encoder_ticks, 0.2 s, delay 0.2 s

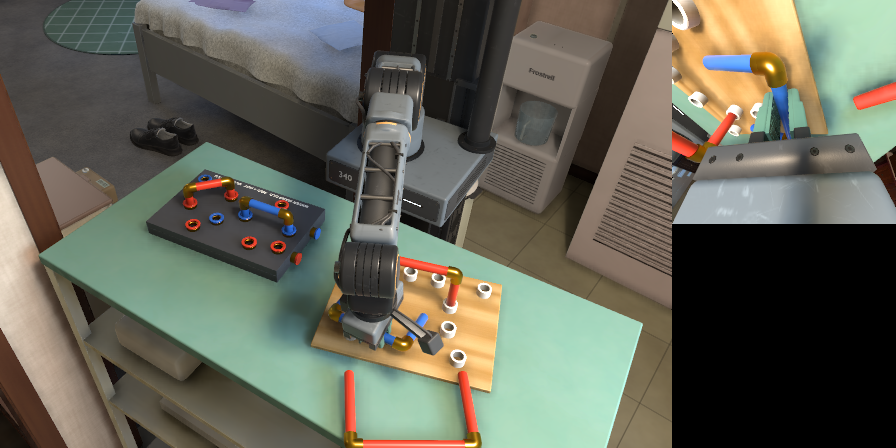R joints -24 62 45 5 87 110, 583 253 898, -25 -2 -97, 97 5 -25, 14. Torso joints 468. Base. Camera 1107 490 1623, -64 -39 -66, -54 84 3
1773,2756,2561,2105,3033,3303,14,468,0,0,2048

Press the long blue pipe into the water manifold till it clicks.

1773,2732,2524,2105,3094,3309,0,468,0,0,2048
